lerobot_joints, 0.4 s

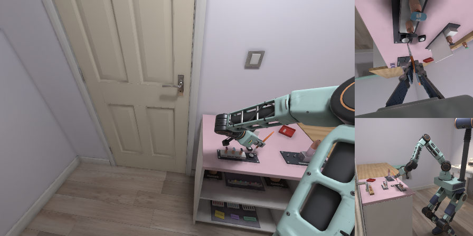R joints -132 -39 -122 120 -99 78 134, 522 -226 94, 28 -77 -57, 94 34 0, 7. Torso joints 229. Base. Camera 8 140 583, 82 5 -57, 6 -100 0
{"j1.pos": -131.6, "j2.pos": -38.8, "j3.pos": -121.9, "j4.pos": 119.6, "j5.pos": -98.9, "j6.pos": 78.4, "j7.pos": 134.1, "grip.pos": 5, "t1.pos": 229.1, "forward.pos": 0.0, "left.pos": 0.0, "turn_left.pos": 0.0}

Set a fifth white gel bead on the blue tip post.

{"j1.pos": -137.8, "j2.pos": -36.4, "j3.pos": -118.7, "j4.pos": 116.7, "j5.pos": -91.2, "j6.pos": 83.7, "j7.pos": 132.7, "grip.pos": 0, "t1.pos": 229.1, "forward.pos": -0.1, "left.pos": 0.1, "turn_left.pos": 0.0}
